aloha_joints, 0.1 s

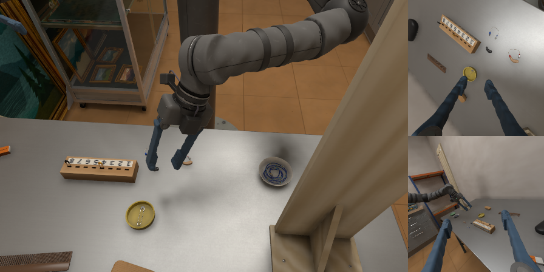R joints -7 52 18 95 -69 80 -93, 493 -387 271, 51 86 -8, 85 -51 -14, 124. L joints 64 32 -70 89 -140 81 -114, 645 85 134, 34 -31 -89, -49 75 -44, 45. Camera 953 252 647, -61 -15 -78, -23 97 -1
[1.112, 0.553, -1.224, 1.561, -2.449, 1.408, -1.997, 0.36, -0.128, 0.907, 0.307, 1.651, -1.209, 1.400, -1.621, 1.00]

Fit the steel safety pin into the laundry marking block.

[1.197, 0.388, -1.348, 1.317, -2.471, 1.434, -2.196, 0.09, -0.129, 0.906, 0.308, 1.652, -1.209, 1.400, -1.622, 1.00]
